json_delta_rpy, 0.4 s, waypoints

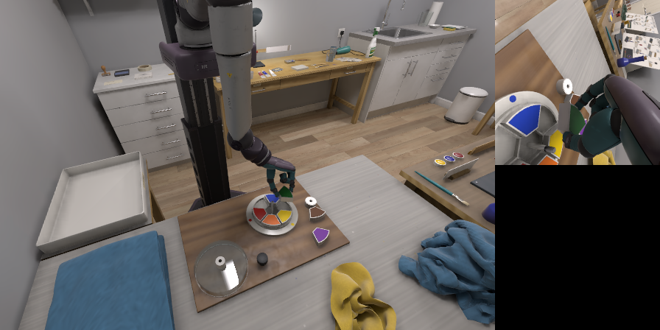R 464 73 102, 45 -6 -89, 13 99 0, 22, tips 15 21 124, 16 72 125, 6 45 62, -10 42 56, -22 41 51. Base. Camera 849 -267 638, -68 36 -64, 50 87 -3

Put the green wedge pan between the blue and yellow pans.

{"arm": {"position": {"x": 0.0, "y": 0.0, "z": -36.0}, "rotation": {"roll": 0.3, "pitch": -0.8, "yaw": -0.1}, "grip": 0.08, "thumb": {"thumb_x": 0.9, "thumb_y": 15.8, "thumb_z": -3.3}, "index": {"index_x": 1.7, "index_y": -16.2, "index_z": -3.7}, "middle": {"middle_x": 0.0, "middle_y": 0.0, "middle_z": -0.1}, "ring": {"ring_x": -0.1, "ring_y": 0.2, "ring_z": -0.3}, "little": {"little_x": 0.3, "little_y": 0.0, "little_z": 0.0}}, "base": {"forward": 0.8, "left": 0.0, "turn_left": 0.0}}
